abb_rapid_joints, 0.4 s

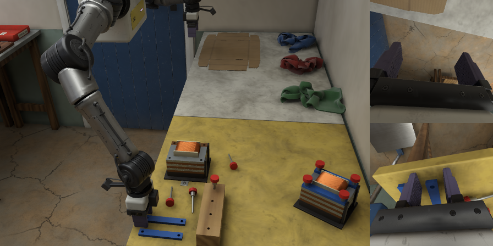R joints 61 89 -115 74 111 -38 -23, 240 -722 12, 0 0 -100, 3 100 0, 40. L joints -19 62 7 144 63 -103 44, 262 364 179, 0 0 -100, 0 -100 0, 94. Torso joints 405. Base. Camera 488 -1437 793, -13 83 -54, 99 13 -4
T_ROB_R: MoveAbsJ [60.6,89.3,-115.4,74.4,110.5,-37.9,-23.3], vmax, fine, tool0;
T_ROB_R: g_MoveTo 39.8;
T_ROB_L: MoveAbsJ [-19.0,62.0,7.3,143.8,63.4,-103.3,44.2], vmax, fine, tool0;
T_ROB_L: g_MoveTo 94.0;
Set_torso [405.3];
Set_base [0.0,0.0,0.0];

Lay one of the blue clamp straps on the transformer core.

T_ROB_R: MoveAbsJ [60.6,89.3,-115.4,74.4,110.5,-37.9,-23.2], vmax, fine, tool0;
T_ROB_R: g_MoveTo 1.9;
